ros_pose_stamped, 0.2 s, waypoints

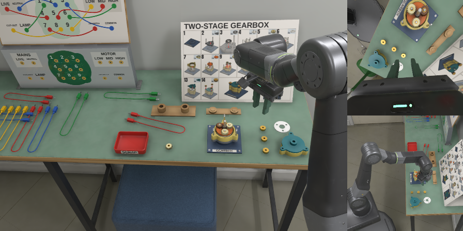R 556 -85 117, 0 0 -100, 95 31 0, 32. Base. Camera -88 352 861, 68 -15 -71, -29 -95 -8
pose: {position: {x: 0.5564, y: -0.0854, z: 0.1172}, orientation: {x: 0.585, y: 0.811, z: -0.003, w: 0.000}}
gripper: {position: 0.0316}
base: {forward: 0.0000, left: 0.0000, turn_left: 0.000}

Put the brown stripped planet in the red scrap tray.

pose: {position: {x: 0.5644, y: -0.0235, z: 0.1168}, orientation: {x: 0.755, y: 0.655, z: 0.000, w: -0.001}}
base: {forward: -0.0001, left: -0.0001, turn_left: 0.000}
